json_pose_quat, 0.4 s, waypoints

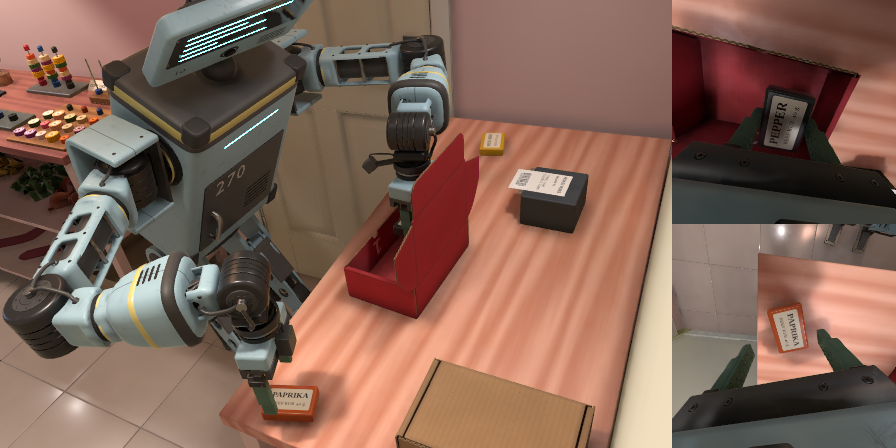R 493 -384 940, 0 1 -100, -42 91 0, 88. L 509 50 948, 1 -1 -100, -1 100 -1, 58. Base. Camera 1003 -760 1672, -53 61 -59, 81 56 -15
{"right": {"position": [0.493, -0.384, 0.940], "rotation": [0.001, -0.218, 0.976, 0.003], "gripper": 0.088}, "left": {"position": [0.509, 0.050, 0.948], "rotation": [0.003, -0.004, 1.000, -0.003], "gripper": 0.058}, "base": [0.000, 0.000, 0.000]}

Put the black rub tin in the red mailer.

{"right": {"position": [0.494, -0.373, 0.891]}, "left": {"position": [0.509, 0.051, 0.890], "gripper": 0.052}}
